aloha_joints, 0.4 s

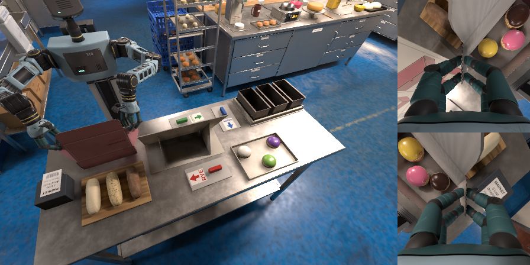R joints 87 30 -67 69 -104 84 -106, 655 -153 187, 37 21 -91, 76 -63 17, 0, tips 19 -5 131, 19 7 131, -19 7 130, -19 -6 130. L joints 90 33 -73 71 -100 81 -104, 651 167 188, 37 -20 -91, -74 -65 -16, 0, tips 19 6 130, 19 -6 130, -19 -7 130, -19 6 130. Torso joints 691. Base. Camera 1293 251 863, -58 24 -78, 36 93 2
[1.569, 0.584, -1.269, 1.246, -1.741, 1.422, -1.818, 0.00, 0.019, 0.006, 0.130, 0.019, -0.006, 0.130, -0.019, -0.007, 0.130, -0.019, 0.006, 0.130, 1.513, 0.522, -1.169, 1.208, -1.818, 1.463, -1.851, 0.00, 0.019, -0.005, 0.131, 0.019, 0.007, 0.131, -0.019, 0.007, 0.130, -0.019, -0.006, 0.130, 0.691, 0.000, 0.000, 0.000]

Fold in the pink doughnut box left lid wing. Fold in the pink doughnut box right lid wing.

[1.539, 0.642, -1.262, 1.418, -1.798, 1.405, -1.344, 0.00, 0.019, -0.008, 0.123, 0.019, 0.015, 0.117, -0.019, 0.015, 0.117, -0.019, -0.016, 0.117, 1.473, 0.575, -1.156, 1.375, -1.868, 1.457, -1.385, 0.00, 0.019, 0.011, 0.122, 0.019, -0.015, 0.118, -0.019, -0.016, 0.117, -0.019, 0.015, 0.118, 0.691, 0.000, 0.000, 0.000]
